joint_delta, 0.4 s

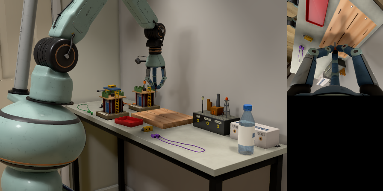R joints -13 24 100 -4 46 14, 469 107 858, 1 0 -100, 100 2 1, 8, tips 0 -11 146, 11 6 146, -10 6 146. Torso joints 189. Camera -487 -1235 1121, 54 82 -18, 83 -55 -1

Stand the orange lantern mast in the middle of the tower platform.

R383478521476511632492t500511494i485492490m515492491
